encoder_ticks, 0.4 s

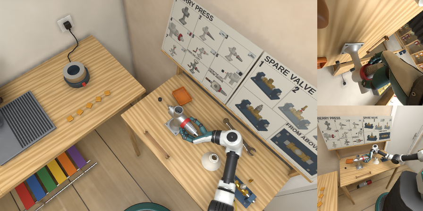R joints 37 21 58 -96 91 -30, 600 -152 977, 66 75 1, -56 50 -66, 54, tips 16 12 125, 21 81 126, 4 82 126, -13 75 122, -28 77 109. Torso joints 348. Base. Camera 183 -70 1968, 45 6 -89, 12 -99 0
2472,2286,2712,955,3080,1701,54,16,12,125,21,81,126,4,82,126,-13,75,122,-28,77,109,348,0,0,2048

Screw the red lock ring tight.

2373,2308,2972,737,2919,1504,68,16,6,125,21,88,126,4,88,126,-13,88,122,-28,90,109,348,0,0,2048
